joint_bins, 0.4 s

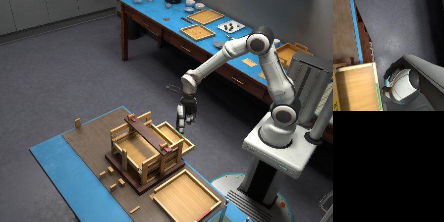R joints 78 28 115 -1 47 47, 243 -439 58, 59 39 -71, -59 -39 -71, 24, tips 21 44 176, 34 89 178, 9 90 178, -14 57 93, -31 55 85. Torso joints 580. Base. Camera 1330 203 1255, -63 -43 -65, -61 79 7

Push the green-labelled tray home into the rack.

116 133 119 128 130 139 45 128 128 128 128 128 128 128 128 128 128 128 128 128 128 128 128 128 128 128
